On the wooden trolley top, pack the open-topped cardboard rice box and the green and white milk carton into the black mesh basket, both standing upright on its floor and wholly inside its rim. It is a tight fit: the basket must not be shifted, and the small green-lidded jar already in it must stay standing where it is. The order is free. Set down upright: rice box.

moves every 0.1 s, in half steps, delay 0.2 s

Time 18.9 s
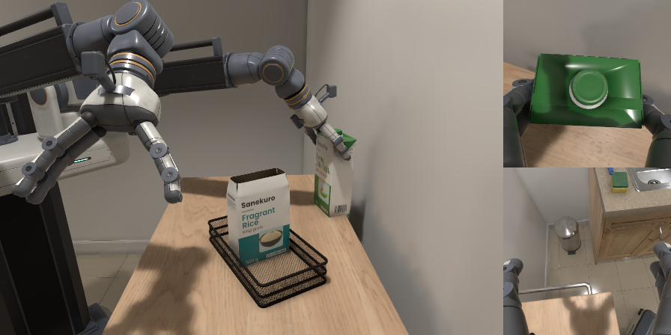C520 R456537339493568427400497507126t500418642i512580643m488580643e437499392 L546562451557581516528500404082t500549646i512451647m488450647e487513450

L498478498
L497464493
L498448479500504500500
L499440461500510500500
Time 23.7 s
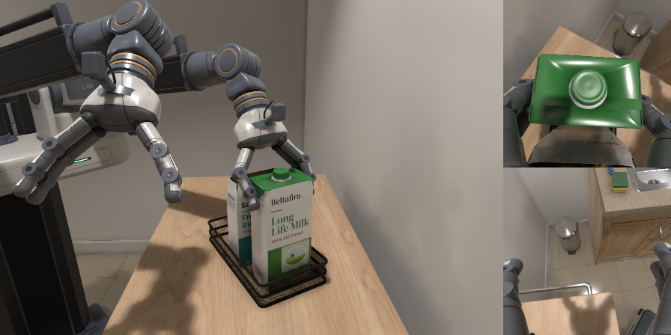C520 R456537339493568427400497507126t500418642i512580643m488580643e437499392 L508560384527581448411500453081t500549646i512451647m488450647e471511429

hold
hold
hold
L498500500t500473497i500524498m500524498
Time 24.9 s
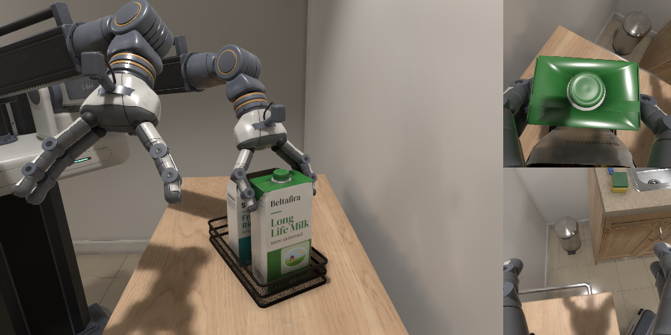C520 R456537339493568427400497507126t500418642i512580643m488580643e437499392 L508560384527581448411499454091t500554646i512446647m488445647e471512429

L482440529
L477428536
L473424544m500501500
L472428548
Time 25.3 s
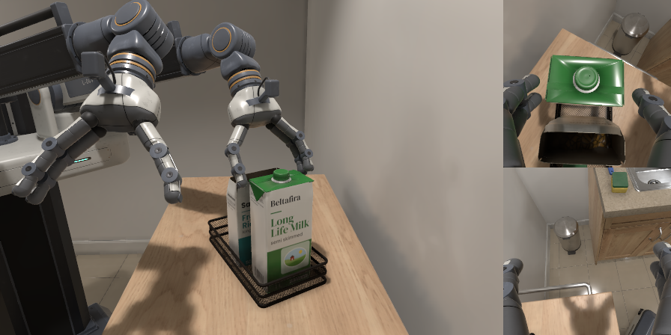C520 R456537339493568427400497507126t500418642i512580643m488580643e437499392 L506549389527581448411500453105t500561646i512440647m488439647e468504433

L475438546
L478450539
L482464531
L488480518
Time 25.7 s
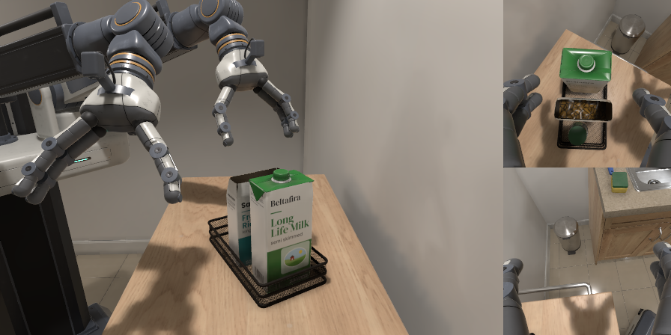C520 R456537339493568427400497507126t500418642i512580643m488580643e437499392 L501535398527581448411500454105t500562646i512440647m488440647e463493441

hold
hold
hold
hold
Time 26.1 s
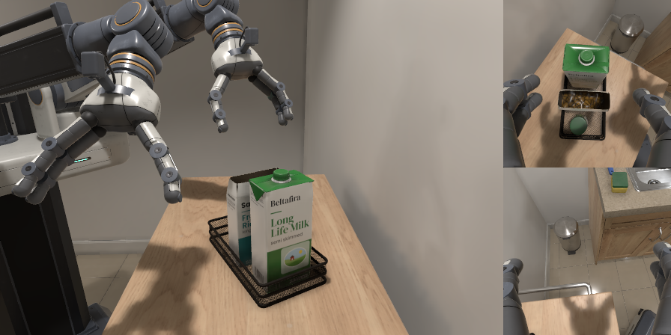C520 R456537339493568427400497507126t500418642i512580643m488580643e437499392 L499532401527581448411500454105t500562646i512440647m488440647e461489445

hold
hold
hold
hold
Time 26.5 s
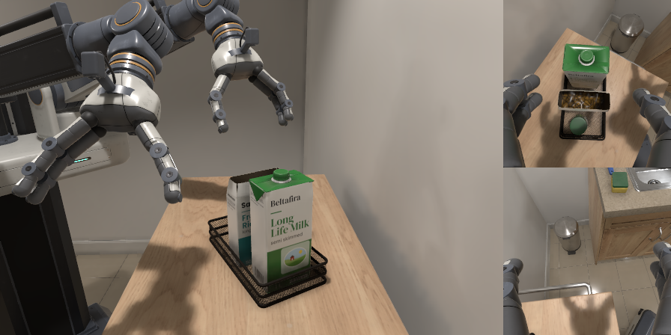C520 R456537339493568427400497507126t500418642i512580643m488580643e437499392 L499532401527581448411500454105t500562646i512440647m488440647e461489445

hold
hold
hold
hold
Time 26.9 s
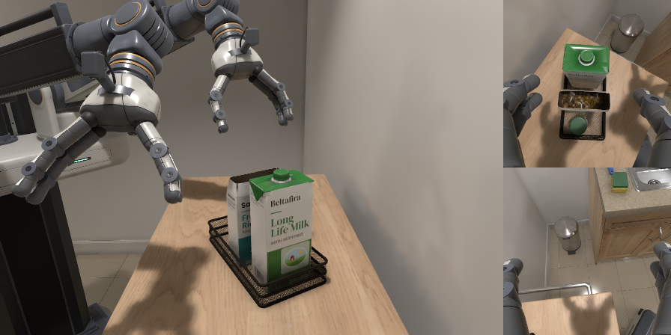C520 R456537339493568427400497507126t500418642i512580643m488580643e437499392 L499532401527581448411500454105t500562646i512440647m488440647e461489445

done
